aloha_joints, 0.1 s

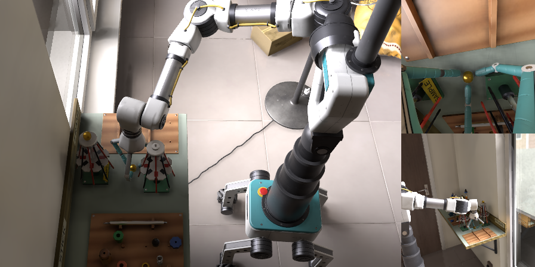R joints 77 14 -103 84 79 -63 -72, 595 77 -15, 2 18 -98, -81 57 9, 36, tips 0 -25 168, 21 12 168, -21 12 167. Torso joints 361. Base. Camera 421 857 1493, -3 -53 -84, -100 -5 6
[1.352, 0.250, -1.796, 1.468, 1.382, -1.091, -1.254, 0.21, 0.000, -0.025, 0.168, 0.021, 0.012, 0.168, -0.021, 0.012, 0.167, 0.361, 0.000, 0.000, 0.000]

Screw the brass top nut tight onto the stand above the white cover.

[1.341, 0.245, -1.799, 1.454, 1.376, -1.084, -1.260, 0.20, 0.000, -0.024, 0.167, 0.021, 0.012, 0.168, -0.021, 0.012, 0.167, 0.361, 0.000, 0.000, 0.000]
